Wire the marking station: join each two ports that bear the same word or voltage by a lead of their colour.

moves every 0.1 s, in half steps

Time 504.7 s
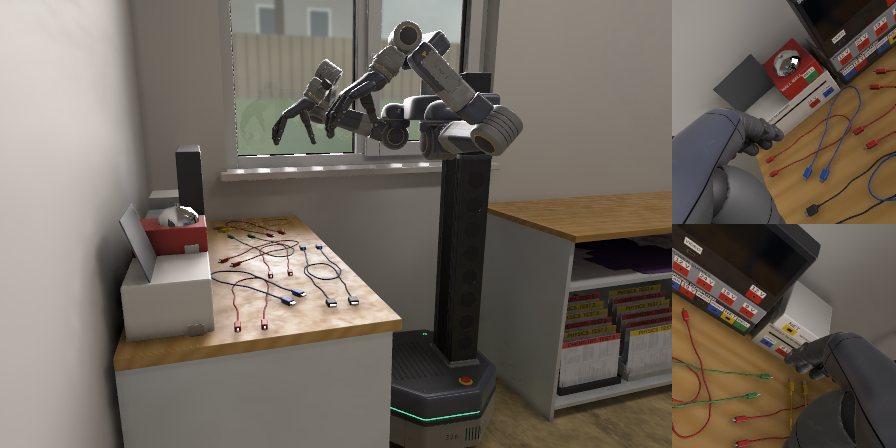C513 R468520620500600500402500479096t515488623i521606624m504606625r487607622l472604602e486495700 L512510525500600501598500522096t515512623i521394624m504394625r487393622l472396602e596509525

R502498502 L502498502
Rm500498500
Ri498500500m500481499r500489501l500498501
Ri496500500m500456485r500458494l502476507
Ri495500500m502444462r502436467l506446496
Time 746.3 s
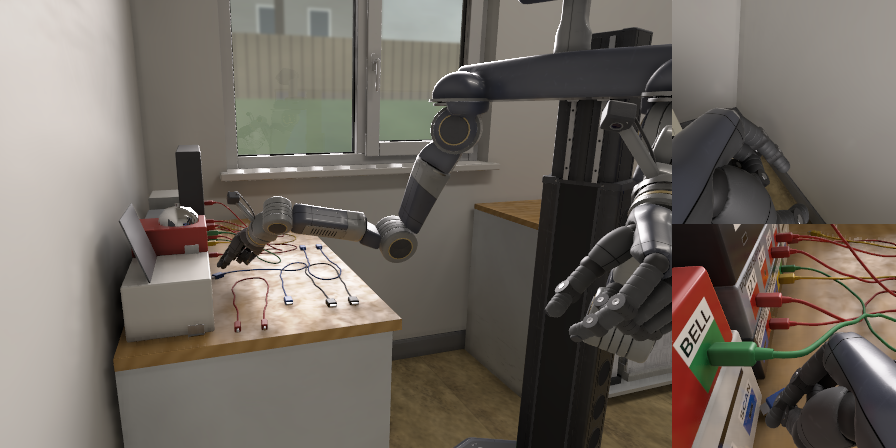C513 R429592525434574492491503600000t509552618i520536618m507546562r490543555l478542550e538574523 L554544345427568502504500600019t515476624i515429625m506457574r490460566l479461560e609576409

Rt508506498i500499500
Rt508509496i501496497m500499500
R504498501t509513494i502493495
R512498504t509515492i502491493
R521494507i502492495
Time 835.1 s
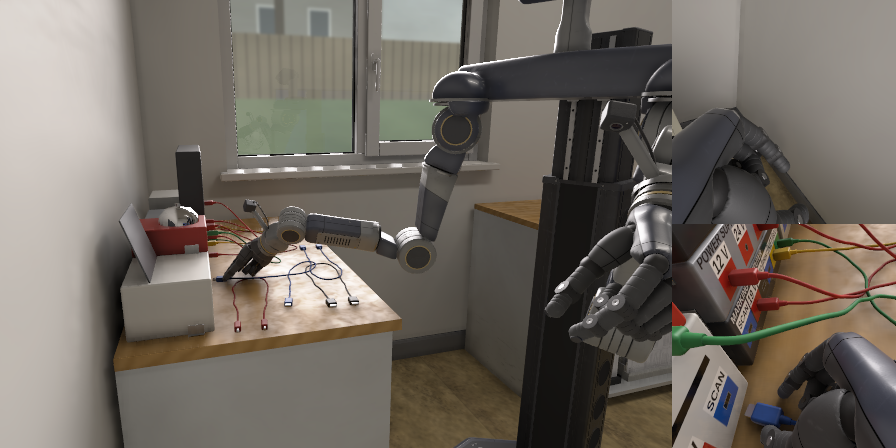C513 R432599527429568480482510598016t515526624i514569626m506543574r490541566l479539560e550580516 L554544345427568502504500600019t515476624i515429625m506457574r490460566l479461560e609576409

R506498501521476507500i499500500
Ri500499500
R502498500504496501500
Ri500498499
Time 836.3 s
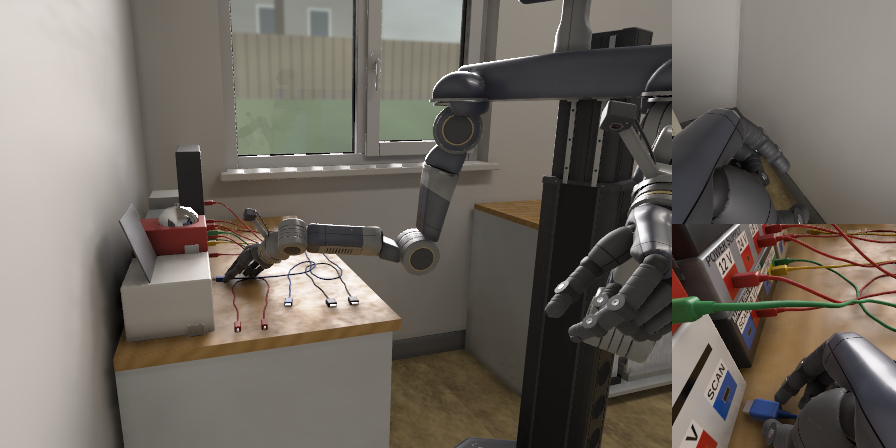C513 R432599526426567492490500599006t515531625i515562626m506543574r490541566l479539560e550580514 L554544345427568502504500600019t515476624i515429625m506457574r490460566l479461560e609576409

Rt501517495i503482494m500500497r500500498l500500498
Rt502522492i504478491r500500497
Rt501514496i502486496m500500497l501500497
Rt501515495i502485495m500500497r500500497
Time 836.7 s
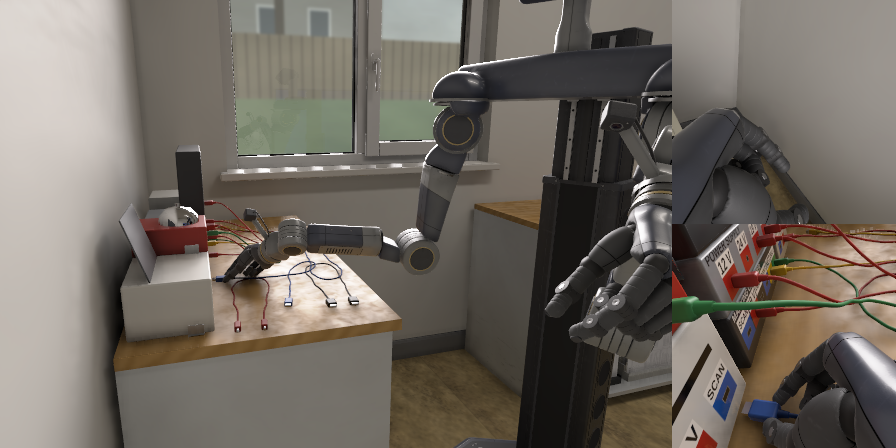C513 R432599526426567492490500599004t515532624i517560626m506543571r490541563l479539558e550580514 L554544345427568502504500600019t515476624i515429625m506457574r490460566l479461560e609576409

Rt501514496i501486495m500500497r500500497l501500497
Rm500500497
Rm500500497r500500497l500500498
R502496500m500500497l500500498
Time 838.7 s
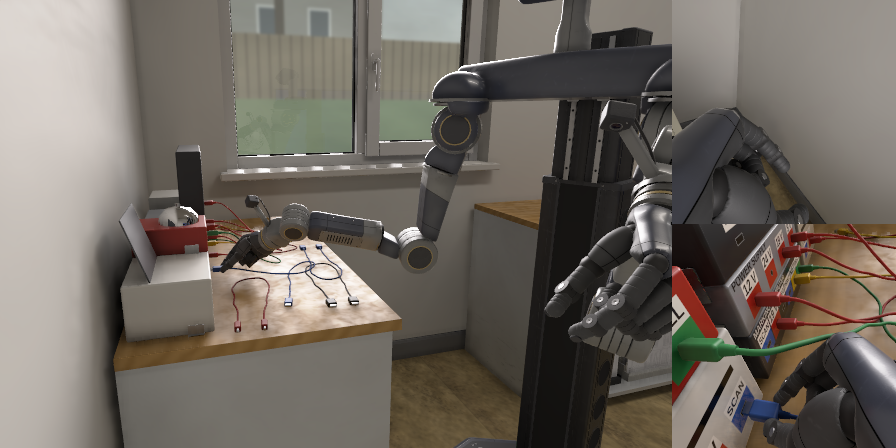C513 R430593526427566481477503597005t515532625i516560626m507545563r490543556l478541551e550580516 L554544345427568502504500600019t515476624i515429625m506457574r490460566l479461560e609576409

hold
hold
hold
hold
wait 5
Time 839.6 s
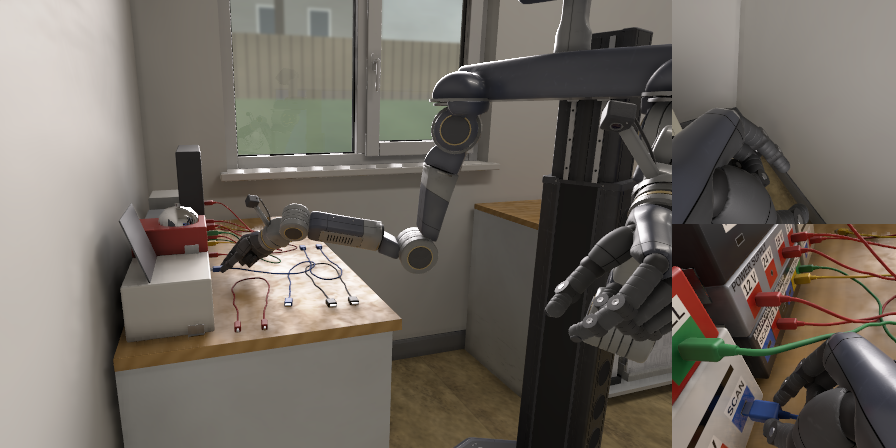C513 R430593526427566481477503597005t515532625i516559626m507545563r490543556l478541551e550580516 L554544345427568502504500600019t515476624i515429625m506457574r490460566l479461560e609576409

hold
hold
hold
hold
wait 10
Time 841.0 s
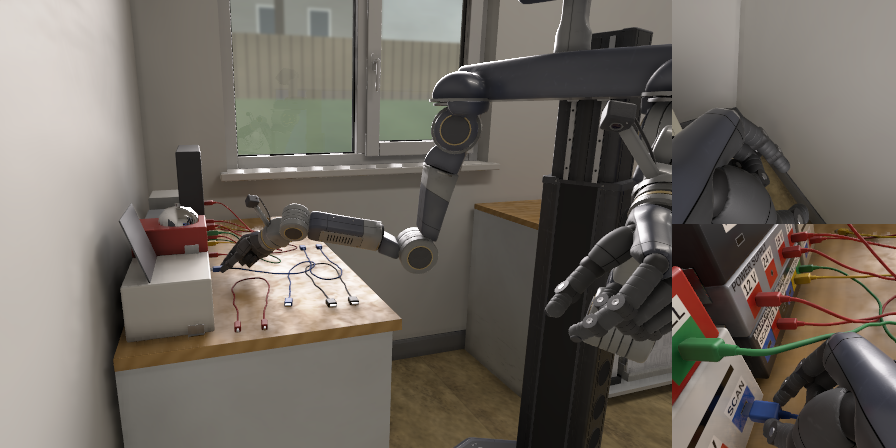C513 R430593526427566481477503597005t515532625i516559625m507545563r490543556l478541551e550580516 L554544345427568502504500600019t515476624i515429625m506457574r490460566l479461560e609576409

hold
R502498502498504500500
R502498502496508497500
hold
R500498498
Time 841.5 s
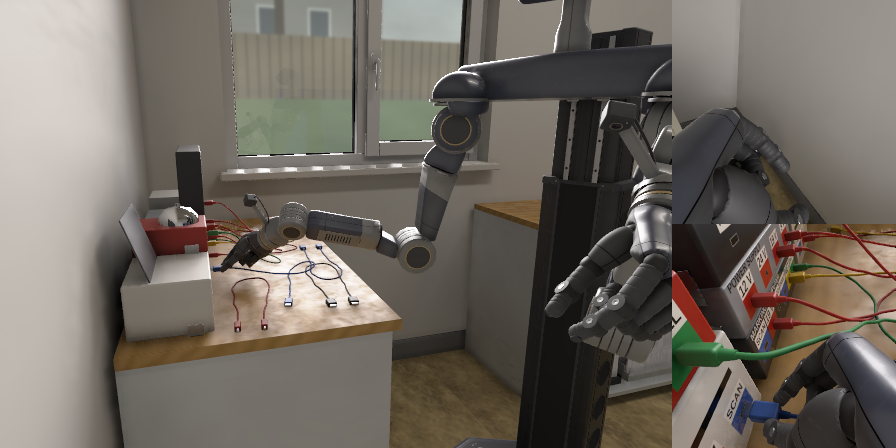C513 R430593527427566482480505598005t515532625i516559625m507545563r490543556l478541551e549579516 L554544345427568502504500600019t515476624i515429625m506457574r490460566l479461560e609576409

R496498497498502500500
R496498497
Rt502516495i502485495
Rt503519494i503482494
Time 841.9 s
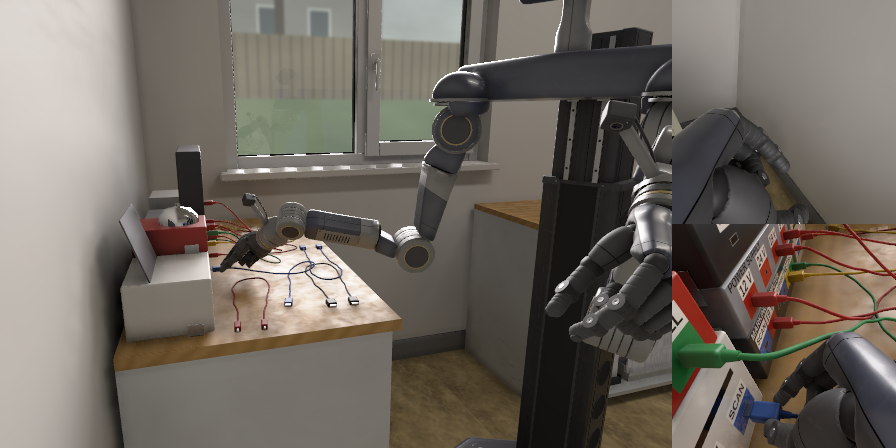C513 R430592526427566482481506598005t514532625i516559625m507545563r490543556l478541551e548579516 L554544346427568502504500600019t515476624i515429625m506457574r490460566l479461560e609576409

Rt503522492i504480492
Rt503524491i504476490
Rt504527489i504474488
Rt504529488i502471486
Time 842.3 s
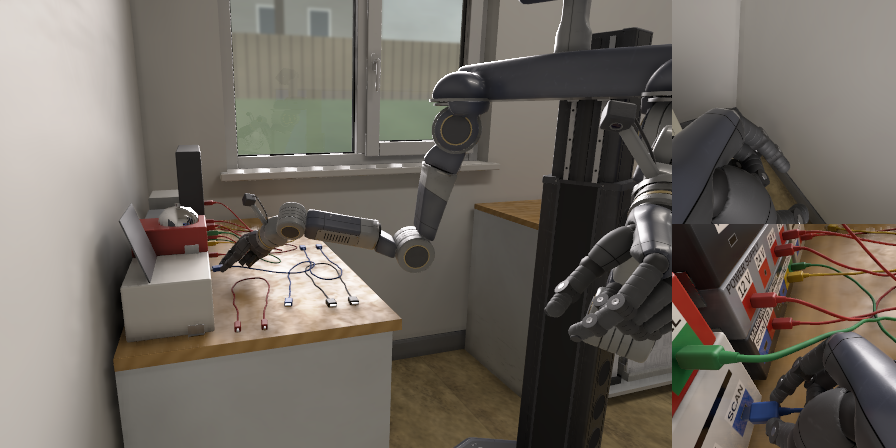C513 R430592527427566482481506598003t512534624i520559626m507545563r490543556l478541551e548579516 L554544346427568502504500600019t515476624i515429625m506457574r490460566l479461560e609576409

hold
Rt507522492i503477490r500501499l500501500
Rt507519494i503480492
Rt507521493i503479491
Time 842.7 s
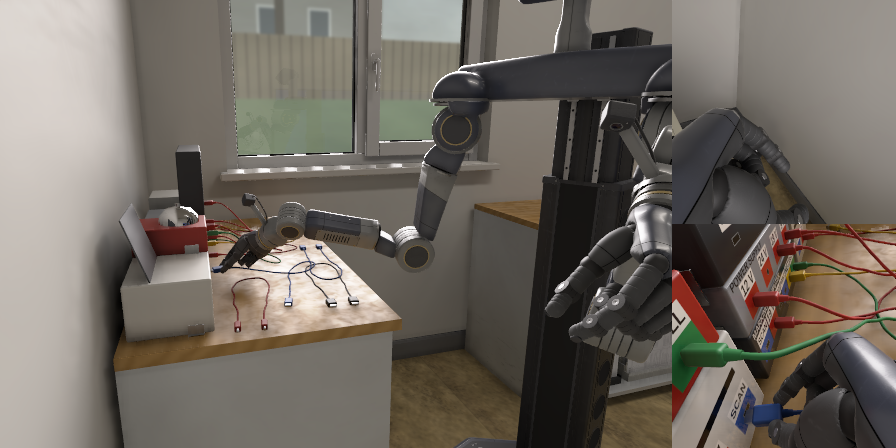C513 R430592526427566482481505598004t510533624i516559626m507545563r490543556l478542551e547579516 L554544345427568502504500600019t515476624i515429625m506457574r490460566l479461560e609576409

Rt507525491i504475489
R504498501t507528489i503472487
R508498503t507526490i505475489
R511500506
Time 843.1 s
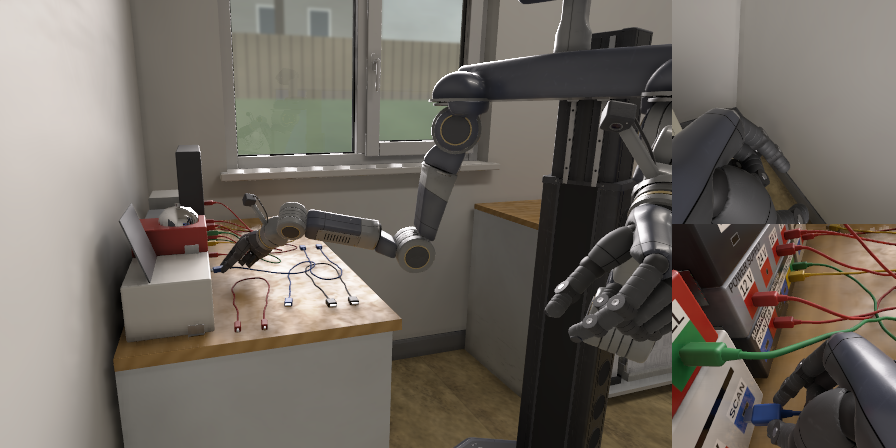C513 R430592526427566482481505598004t511533624i516559626m507545563r490543555l478542551e548579516 L554544345427568502504500600019t515476624i515429625m506457574r490460566l479461560e609576409

R513498506t505517495i503483494
R512498504t504515496i502486495
Rt504515496
Ri502485495
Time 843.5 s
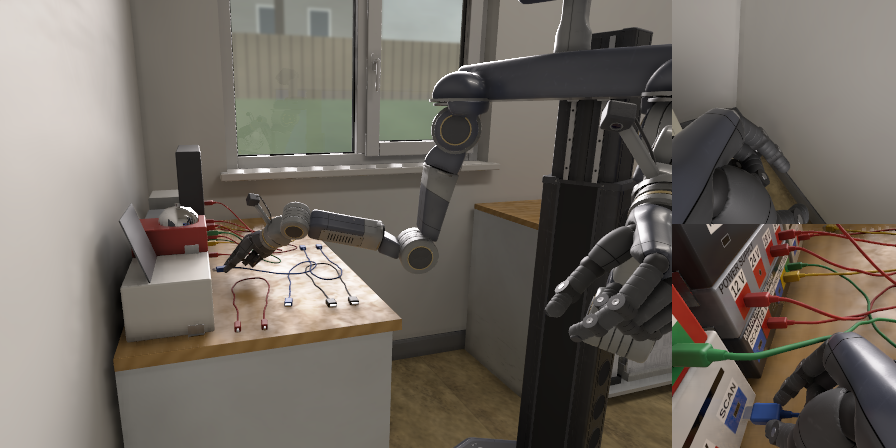C513 R432593527427566482481506598005t513532625i516559626m507545563r490543555l478542551e550580516 L554544345427568502504500600019t515476624i515429625m506457574r490460566l479461560e609576409

hold
hold
hold
hold
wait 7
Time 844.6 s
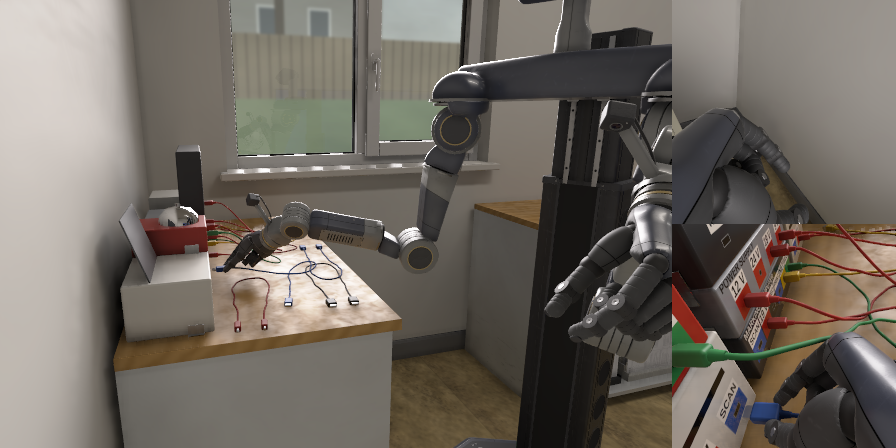C513 R432593527427566482481505598005t513532625i516560626m507545563r490543555l478542551e550580516 L554544345427568502504500600019t515476624i515429625m506457574r490460566l479461560e609576409

R499496496500510500500
R495494493498516500500
R493496495500512500500
R492498497500504500500
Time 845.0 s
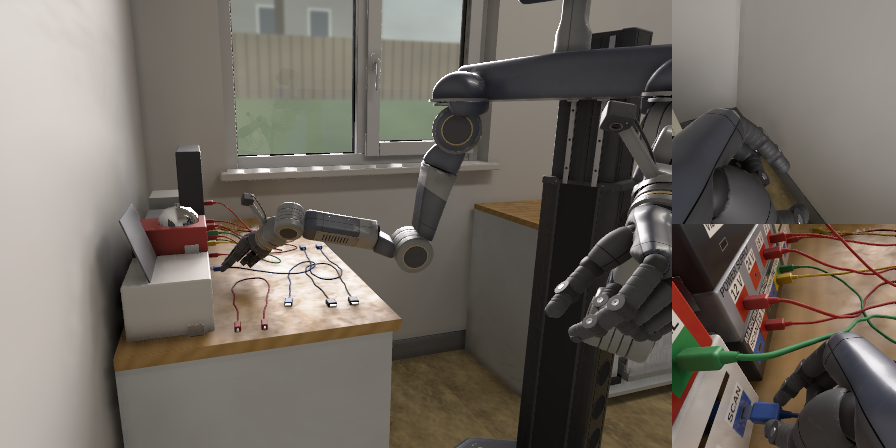C513 R430592526426567488489506599005t513532625i516560626m507545563r490543555l478542551e546579516 L554544345427568502504500600019t515476624i515429625m506457574r490460566l479461560e609576409

R492500497496504499500
R495498495494506499500
R497498495496504499500t504517495i503483494
R496498497t504520494i503481493
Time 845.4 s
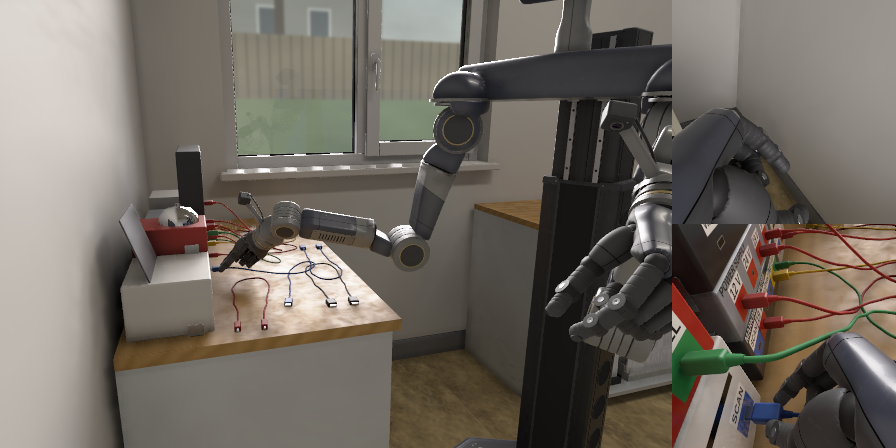C513 R430592526426567489493509599005t512532625i516560626m507545563r490543555l478542551e544578516 L555544346427568503504500600019t515476624i515429625m506457574r490460566l479461560e609576409

Rt505522492i504478491
Rt505525491i505475490
R498500498498498502500t506531486i506469485
R496500497495500507500t508540479i509461477
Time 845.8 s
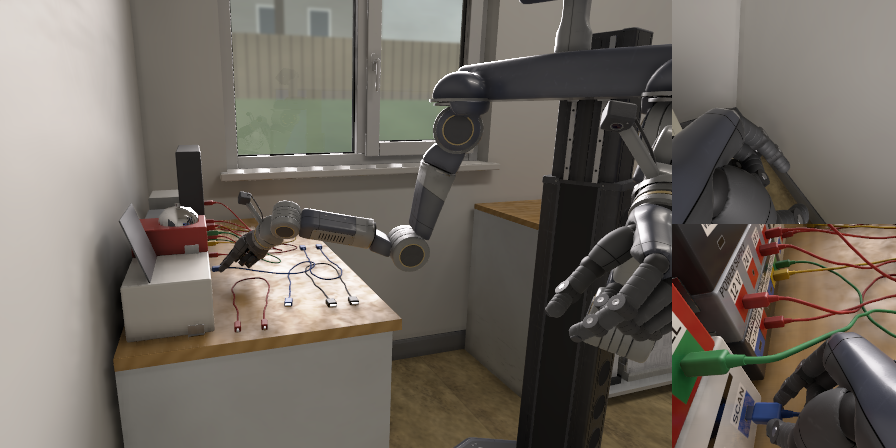C513 R430592526426566488492510599004t512534624i516560626m507545563r490543555l478542551e544578516 L554544345427568503504500600019t515476624i515429625m506457574r490460566l479461560e609576409

R497500495492502511500t508541478i509460476
R495500493492502515500
R493500493490500517500
R493500491490500517500
